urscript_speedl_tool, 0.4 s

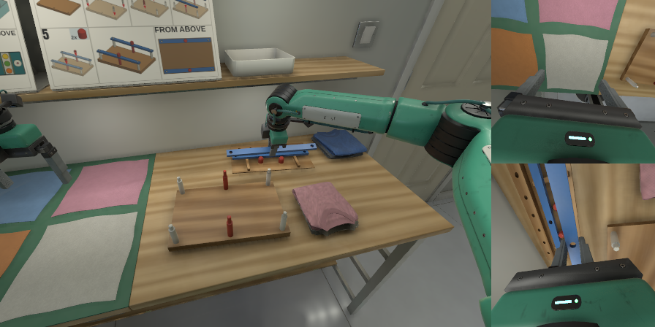R 92 412 610, -3 95 30, 11 31 -95, 23. L -455 307 336, 0 100 0, 99 0 12, 110. Base. Head -7 38. Camera 528, 0 61 79, 100 0 0

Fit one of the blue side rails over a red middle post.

speedl(in_tool([-0.080, 0.101, -0.070, -0.07, -0.01, -0.01]), a=5) # right
rq_move(255) # right
speedl(in_tool([0.000, 0.000, 0.000, 0.00, 0.00, 0.00]), a=5) # left
rq_move(0) # left
set_base([0.000, 0.000, 0.000])
set_head([0.00, 0.00])
